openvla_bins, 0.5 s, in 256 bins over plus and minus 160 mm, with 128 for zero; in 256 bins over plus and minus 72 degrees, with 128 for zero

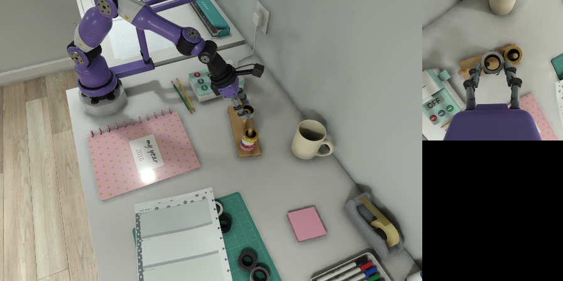R 94 -92 866, 49 57 66, -12 79 -60, 44. Camera 768, 0 -59 -81

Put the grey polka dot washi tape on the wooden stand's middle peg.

130 120 134 128 127 126 130
